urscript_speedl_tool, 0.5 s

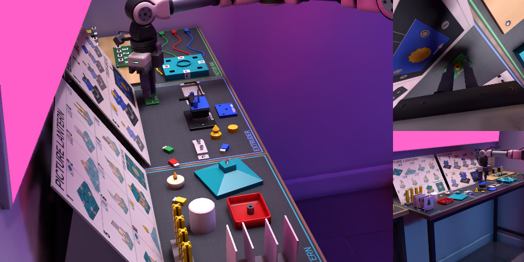R -174 738 1576, 0 100 0, 37 0 93, 21. Camera 763, -3 48 88, 100 7 0

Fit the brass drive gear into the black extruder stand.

speedl(in_tool([-0.001, -0.002, -0.034, 0.00, 0.00, -0.03]), a=5)
rq_move(255)
